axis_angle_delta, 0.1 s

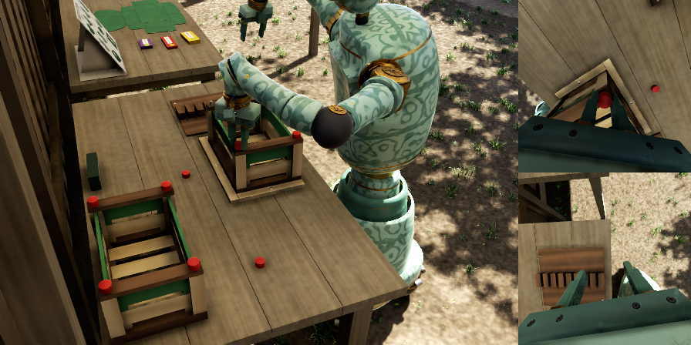R 411 -345 230, 12 -24 -96, -90 -43 -1, 66. L 500 266 160, 0 0 -100, 86 -51 0, 22. Base. Camera 554 1379 869, -8 -81 -59, -100 10 0

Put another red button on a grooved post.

right position: 0.0 0.0 0.0; rotation: -0.21 -0.09 0.97 0.1
left position: 0.1 0.0 -0.3; gripper: 3.7
base: 0.0 0.0 0.0
